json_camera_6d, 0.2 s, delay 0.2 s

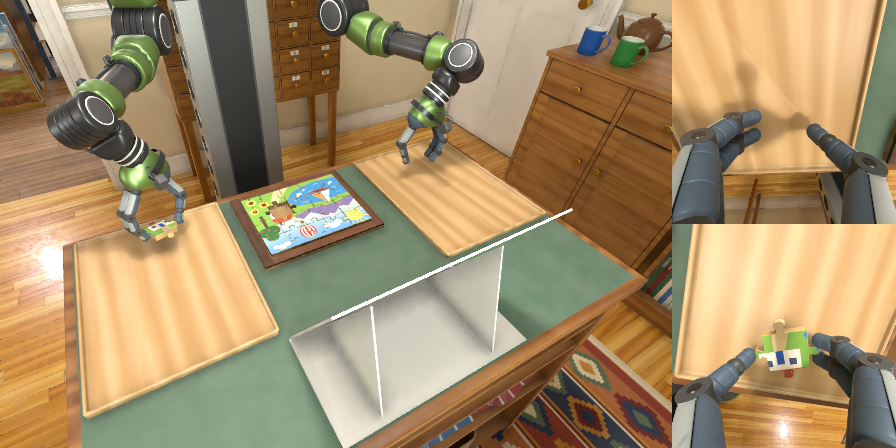R -356 0 771, 2 87 50, -64 39 -66, 61, tips 0 -39 146, 12 38 147, -12 39 147. L 208 -171 957, -2 74 68, -94 22 -26, 50, tips 0 34 145, 12 -33 147, -12 -33 147. Base. Camera 585, 2 -74 -68
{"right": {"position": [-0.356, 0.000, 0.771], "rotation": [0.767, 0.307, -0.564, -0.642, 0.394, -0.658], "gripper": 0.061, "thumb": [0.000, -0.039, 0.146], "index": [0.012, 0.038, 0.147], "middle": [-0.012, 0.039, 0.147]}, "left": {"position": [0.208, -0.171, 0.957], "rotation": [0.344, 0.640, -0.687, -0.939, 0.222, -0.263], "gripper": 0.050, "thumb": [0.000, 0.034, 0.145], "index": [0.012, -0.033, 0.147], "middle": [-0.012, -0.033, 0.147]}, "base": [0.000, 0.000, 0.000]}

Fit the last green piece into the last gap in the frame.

{"right": {"position": [-0.287, -0.024, 0.786], "rotation": [0.985, -0.171, 0.038, 0.096, 0.341, -0.935], "gripper": 0.047, "thumb": [0.000, -0.035, 0.145], "index": [0.012, 0.035, 0.147], "middle": [-0.012, 0.034, 0.146]}, "left": {"position": [0.208, -0.171, 0.957], "rotation": [0.344, 0.640, -0.687, -0.939, 0.222, -0.263], "gripper": 0.050, "thumb": [0.000, 0.034, 0.146], "index": [0.012, -0.033, 0.147], "middle": [-0.012, -0.032, 0.147]}, "base": [0.000, 0.000, 0.000]}
